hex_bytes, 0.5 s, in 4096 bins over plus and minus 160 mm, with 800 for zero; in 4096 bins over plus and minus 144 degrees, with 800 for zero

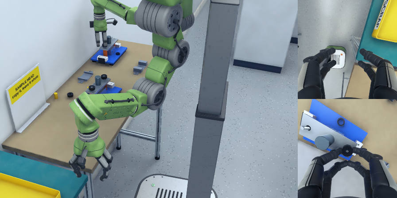R -239 857 1738, 0 100 0, 20 0 -98, 20, tips 18 -18 146, 18 19 146, -18 5 141, -18 -5 141. L -166 849 807, 0 100 0, -99 0 17, 60, tips 18 38 147, 18 -38 147, -18 -38 147, -18 38 147. Base. Camera 1836, 1 57 82, 100 -2 0

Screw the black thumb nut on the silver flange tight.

8068037F88008007FCD017FA6878B68009F09068009308AD8006D18AD800800800800800800859800800800800800800800800800800800800800800800
